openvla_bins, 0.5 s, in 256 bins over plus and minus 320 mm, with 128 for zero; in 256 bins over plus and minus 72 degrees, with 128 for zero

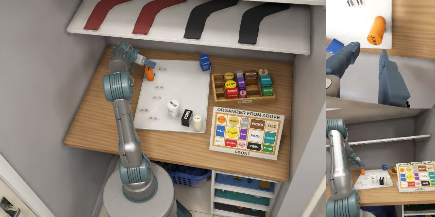R -101 -253 1971, 39 6 92, -85 -37 38, 51. Base. Camera 1526, -9 -60 -79

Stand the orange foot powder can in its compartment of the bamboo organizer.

129 128 128 128 128 128 145 128 128 128
